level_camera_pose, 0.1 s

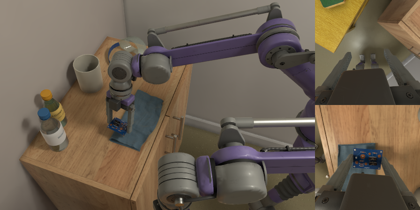R -122 822 554, -10 98 -18, -87 0 49, 68. L 38 711 208, 0 100 0, -38 0 92, 80. Camera 1686, 1 79 61, 100 -1 0
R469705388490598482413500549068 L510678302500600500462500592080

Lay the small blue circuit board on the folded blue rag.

R478706397492598482408500540058
